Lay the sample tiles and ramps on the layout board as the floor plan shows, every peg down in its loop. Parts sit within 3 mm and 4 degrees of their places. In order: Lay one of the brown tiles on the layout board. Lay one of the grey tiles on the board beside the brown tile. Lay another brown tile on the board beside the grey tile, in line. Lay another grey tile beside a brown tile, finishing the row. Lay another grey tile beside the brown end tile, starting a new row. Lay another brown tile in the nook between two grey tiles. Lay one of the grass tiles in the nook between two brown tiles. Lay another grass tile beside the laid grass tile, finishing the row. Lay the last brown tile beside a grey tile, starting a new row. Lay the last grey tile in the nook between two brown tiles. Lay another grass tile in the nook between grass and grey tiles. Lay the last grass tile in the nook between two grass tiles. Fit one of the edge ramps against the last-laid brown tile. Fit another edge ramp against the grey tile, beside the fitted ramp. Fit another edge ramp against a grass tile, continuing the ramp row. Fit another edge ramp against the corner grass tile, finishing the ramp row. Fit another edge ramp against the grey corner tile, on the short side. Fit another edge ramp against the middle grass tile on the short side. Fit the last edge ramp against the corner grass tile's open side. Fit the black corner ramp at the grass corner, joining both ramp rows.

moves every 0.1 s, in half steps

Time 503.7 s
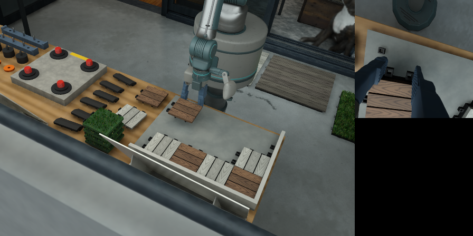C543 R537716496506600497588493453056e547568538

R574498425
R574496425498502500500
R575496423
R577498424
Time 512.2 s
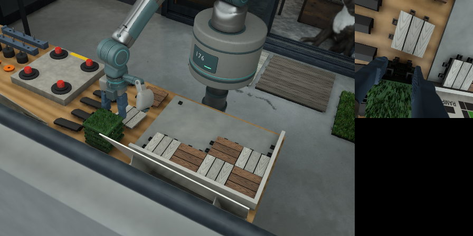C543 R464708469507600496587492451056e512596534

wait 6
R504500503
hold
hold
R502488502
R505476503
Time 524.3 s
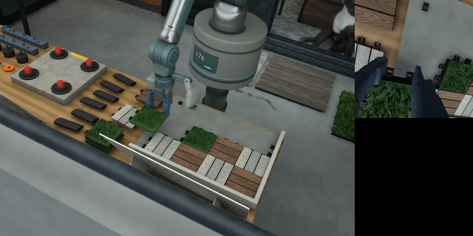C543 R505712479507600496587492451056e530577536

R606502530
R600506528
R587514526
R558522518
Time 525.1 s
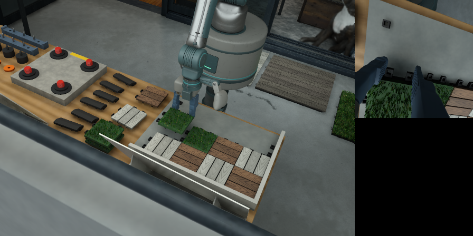C543 R527717484508600496587491452056e541573534

hold
R500504498
R499514494
R500524490500502500500
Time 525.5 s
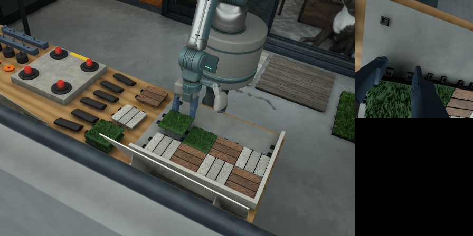C543 R527720483508600496587491452056e541575533

R502530490
R503524495
R502516500500500502500
R499508504
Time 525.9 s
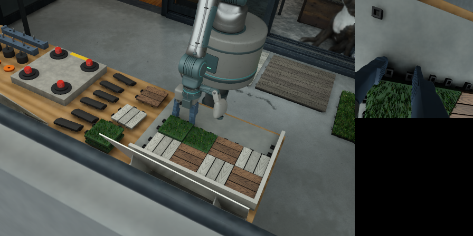C543 R527725482507600496587492451056e541579529

R499506504500500500510
hold
hold
hold
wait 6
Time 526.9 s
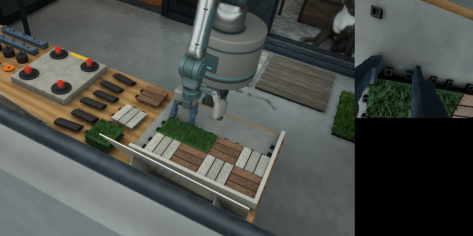C543 R527726482507600496587492451066e540580529

R503484507
R504468511
R496456522
R485456536
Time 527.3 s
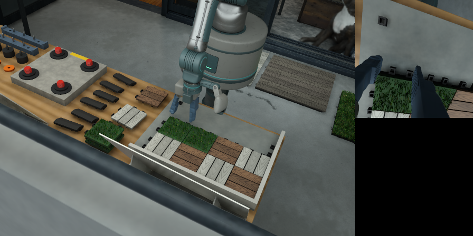C543 R527719485507600496587492451066e541575532

R469466565
R457478591500498500500
R450488604
R448494606500498500500
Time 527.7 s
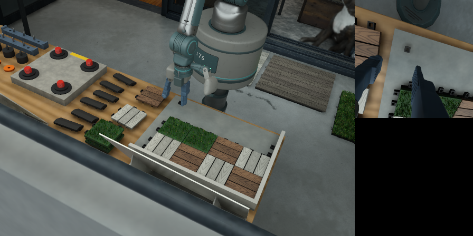C543 R518716503507600495587491452066e536568542

R448496606500496500500
R450498606
R451498602
R457500593502498500500
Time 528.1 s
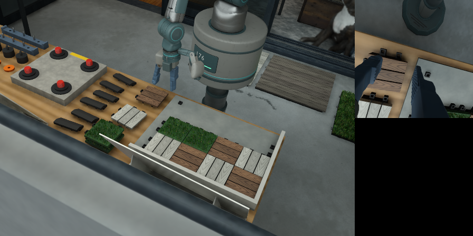C543 R507716525508600495588491454066e527564553

R469506565
R482512537
R495510515502500500500
R501504506
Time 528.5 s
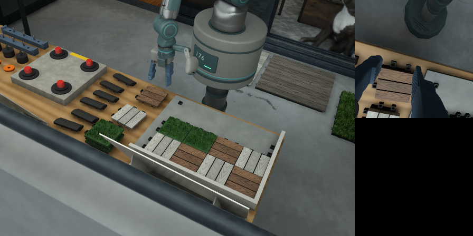C543 R504718532508600496589491454066e522565557

hold
hold
hold
hold
R500498500
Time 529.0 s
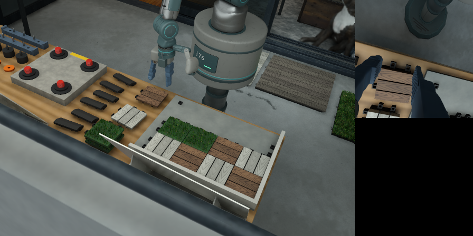C543 R504718532508600496589491454066e522565557

R502498498
hold
hold
hold
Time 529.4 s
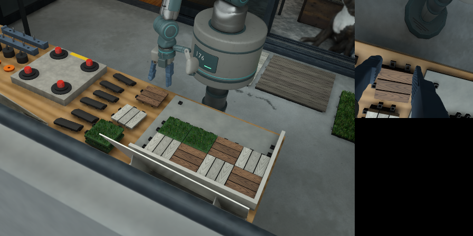C543 R504718531508600496589491454066e522565557

R500508502
R500522502
R500538502
R500546502
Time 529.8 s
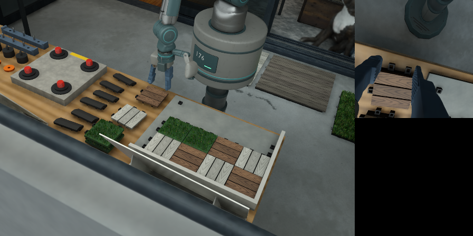C543 R504724531508600496589491454066e519568554

R500538502
R500524500
R500510500
R498506500
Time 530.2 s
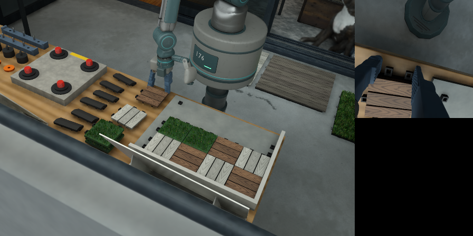C543 R504729531508600496589491454066e516573551

hold
hold
R502498502500500500460
R502500502500500500460
R502500502500500500460
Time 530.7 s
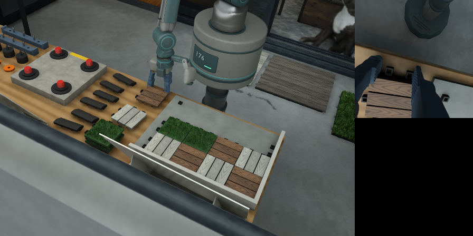C543 R503729531508600496589491454062e516574551

R502500502500500500460
R502500500500500500490
R502500500500500500490
R502500500498500498490
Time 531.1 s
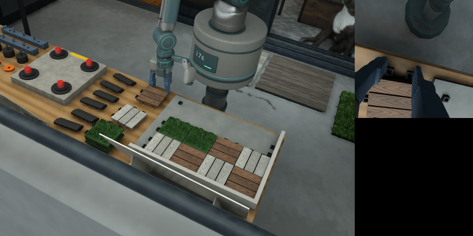C543 R503729531507600496588492454056e516574551

hold
hold
R502500500500498500500
hold
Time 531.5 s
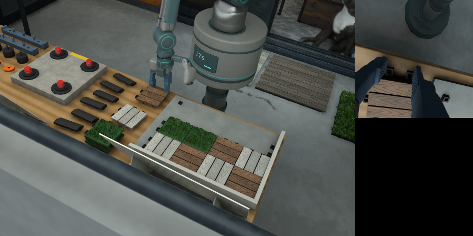C543 R503729531508600496589491455056e516574551

hold
hold
R502486500
R506470499
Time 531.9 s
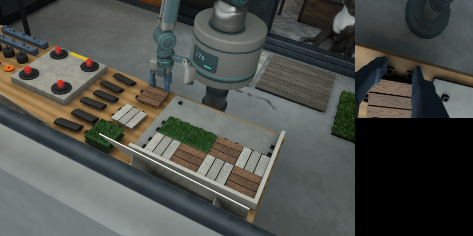C543 R503729531508600496589491455056e516573551

R523448488
R548436475
R571444459500500500500
R590464449
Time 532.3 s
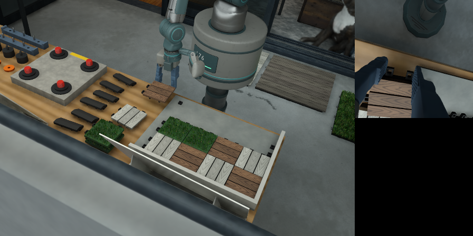C543 R512717526508600496589491454056e527564553

R597482442498502500500
R602490441498502500500
R601494443
R599496442
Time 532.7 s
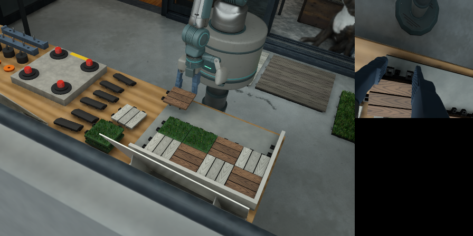C543 R533715514507600496588492454056e542562546

R599498442498502498500
R602498441
R602496441498502500500
R601496443
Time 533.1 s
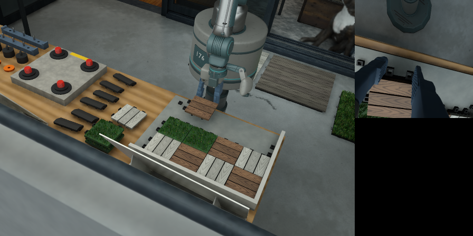C543 R554715501507600496588492452056e557564539

R599496442
R600498441
R600498441498502500500
R601498443
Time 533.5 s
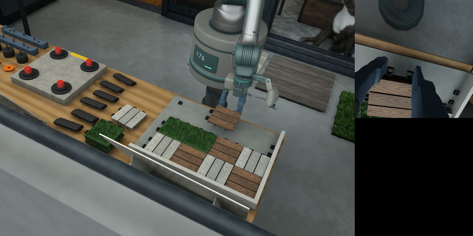C543 R574715489507600496587492452056e570567534

R601496443496502499500
R599498442
R595498446
R586500450
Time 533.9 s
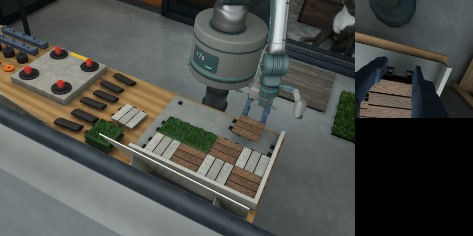C543 R595715476507600496587492451056e583572531

R562502466
R535506480
R514506493
hold
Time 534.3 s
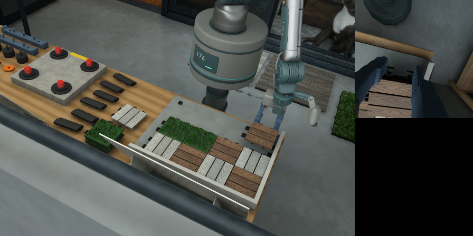C543 R604717471507600495587491451056e588576528

hold
hold
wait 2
R500494502
hold
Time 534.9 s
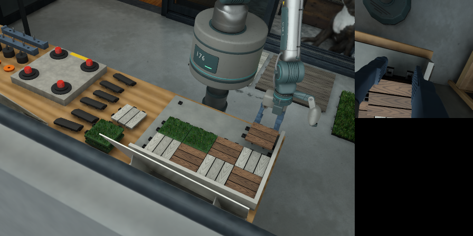C543 R604717471507600495587491451056e588576528

hold
hold
R500506500
R502516498
R505528495498502502500
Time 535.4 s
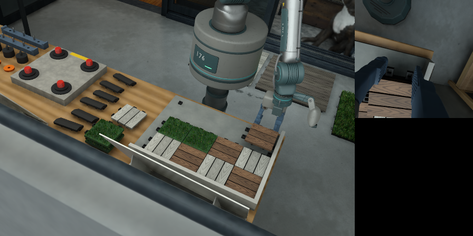C543 R604718470507600495587491451056e588577527

R506534493
R503528496498502502500
R502516500
R502506502
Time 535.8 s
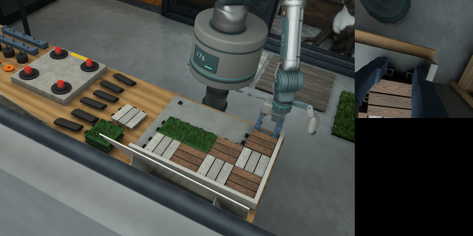C543 R605725469507600494586491450056e589582524

R499506504500500500510
hold
hold
R500498502
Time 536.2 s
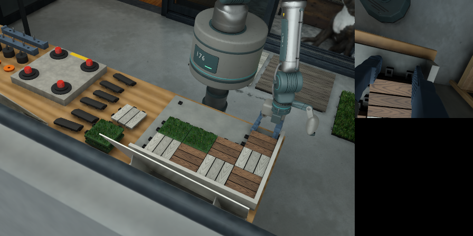C543 R605726469507600494586491450066e589582523

hold
hold
R503484505
R503468507
R488448508500502500500
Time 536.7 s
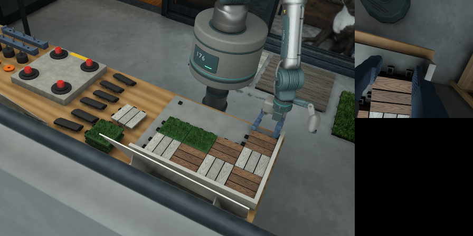C543 R605722469507600494586491450066e589580525

R464438507
R435446509500504500500
R418460510502504498500
R429476508
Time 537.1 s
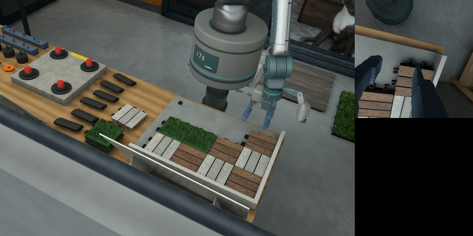C543 R592712471507600494585491448066e581572530

R454486505500502500500
R481496504
R495496503
hold
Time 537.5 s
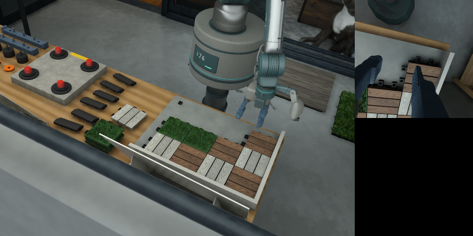C543 R588711471507600494585491447066e578571531

hold
B501498500
B505492500
B510482500
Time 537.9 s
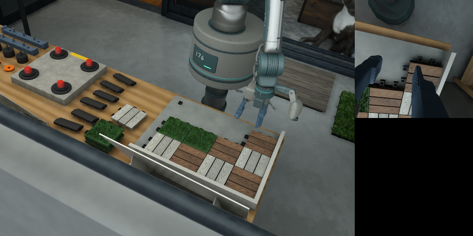C543 R586711471507600494585491447066e576571531

B516472500
B521464500
B525456500
B529450500
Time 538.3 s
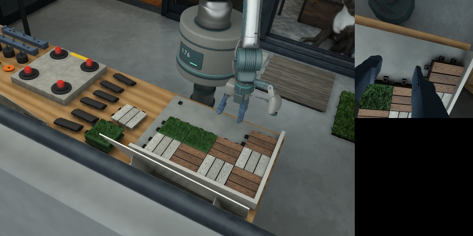C543 R567711477507600494585491447066e560571536

B532445500
B533441500
B534439499
B534440499
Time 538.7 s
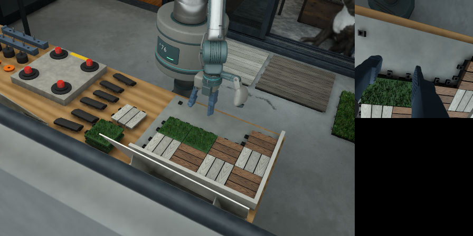C543 R540711485507600494584491447066e534571543

B534441500
B532444500
B529449500
B526456500
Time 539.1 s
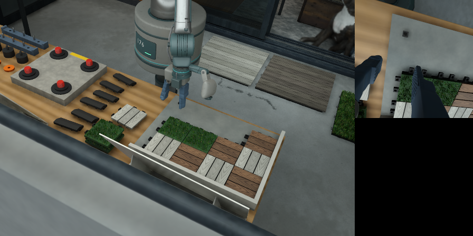C543 R515711492507600494584491447066e508571551

B522463500
B516471500
B511480500
B506490500
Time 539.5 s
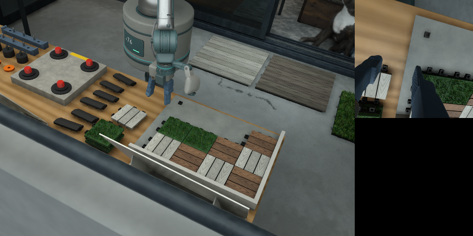C543 R503711495507600494584491447066e494571555

hold
hold
hold
hold
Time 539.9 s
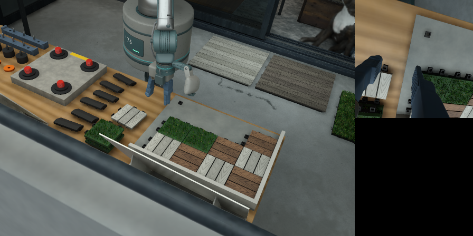C543 R503711495507600494585491447066e493571555

hold
hold
hold
R491498504
R476500505
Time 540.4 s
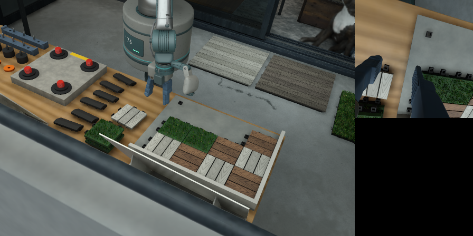C543 R501711495507600494585491447066e493571555

R456504507500502500500
R439508508500504498500
R433514511500504498500
R437520510502504500500
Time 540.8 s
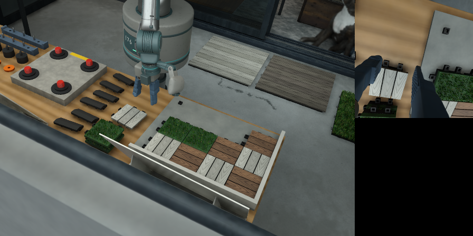C543 R491713496508600494583490446066e486572554

R458522508
R480520506
hold
R499500504
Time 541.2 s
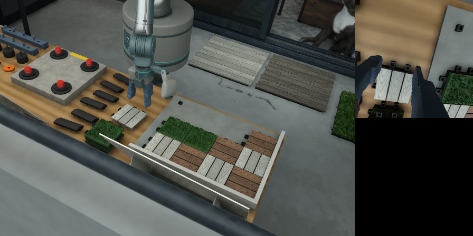C543 R485718497507600495583491445066e482574552

hold
R500498502
R500500502
R500508502
R500518502
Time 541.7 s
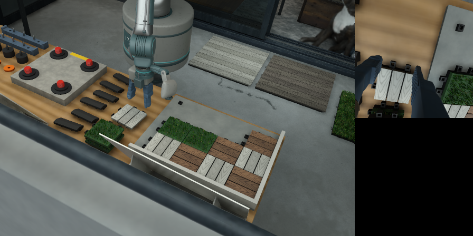C543 R485719497507600495583491445066e482575551

R500534502
R500544502
R499538504
R497524504498500500500
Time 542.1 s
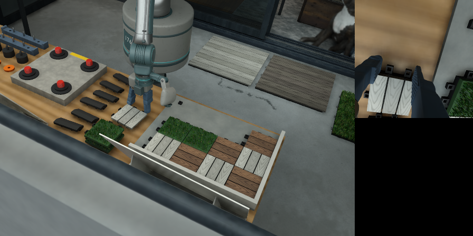C543 R485727497507600495583491445066e482580547

R495510503
R495504503
R498500502
hold
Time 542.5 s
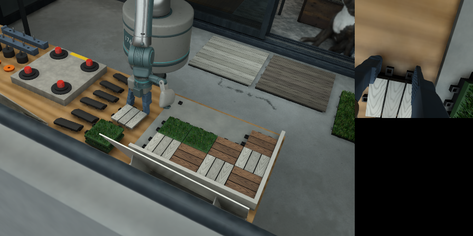C543 R484729497507600495583491445066e481582546

R500498502500500500460
R500498502500500500460
R500500502500500500460
R502500502500500500490
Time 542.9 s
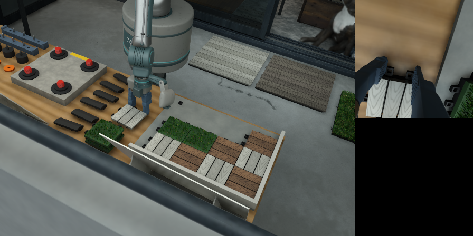C543 R484729497507600495583491445056e481582546

R502500502500500500490
R502500502500500500490
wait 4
R502486502
R506470501
R523450498
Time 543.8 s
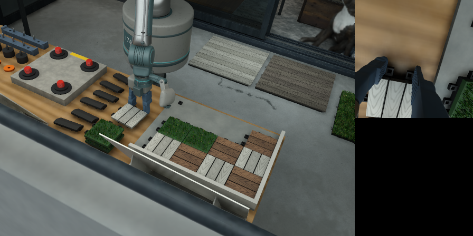C543 R484727497507600495583491445056e482580547

R546438497
R573444492498498500500
R594462488
R607480485500498500500
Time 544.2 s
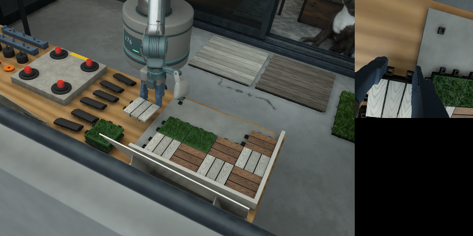C543 R498716495508600495583491445056e490574552

R609488485500496500500
R609494485
R609494487
R609496487500498500500
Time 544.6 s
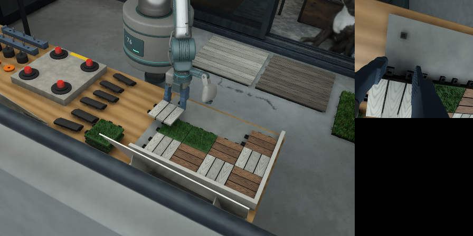C543 R521715491507600495584491447056e504577551

R609496487500496500500
R611498486
R611496486498496498500
R609496487
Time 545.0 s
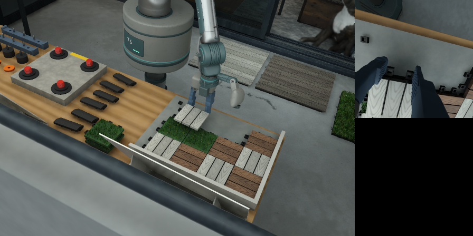C543 R545715487507600496585492449056e516583551

R609496487498498500500
R609496485498498500500
R609498487498496500500
R602498488
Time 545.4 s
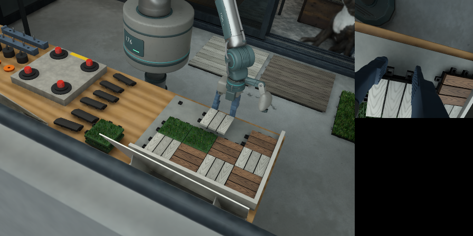C543 R568715484507600496586492450056e528591551

R592498490
R565502493
R535506497
R513504498
